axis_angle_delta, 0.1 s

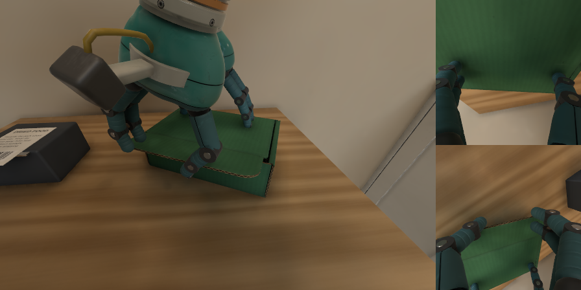R 344 125 110, 8 35 -94, 13 93 35, 64, tips 0 -41 145, 12 40 147, -12 40 146. L 513 94 94, 21 -5 -98, 15 99 -2, 126, tips 0 74 146, 12 -74 147, -12 -74 147. Base. Head 12 35. Camera 193 18 240, 80 17 -57, 21 -98 0

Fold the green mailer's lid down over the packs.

right position: -0.3 0.1 0.2; rotation: -0.96 -0.06 0.27 1.8; gripper: 6.2; thumb: 0.0 0.2 0.0; index: 0.0 0.0 0.0; middle: 0.0 -0.1 0.1
left position: -0.2 0.1 -0.5; rotation: 0.26 0.97 -0.02 0.5; gripper: 11.6; thumb: 0.0 -0.5 0.2; index: 0.0 0.7 0.2; middle: 0.0 0.0 -0.1
base: 0.0 0.0 0.0
head: 0.1 0.0
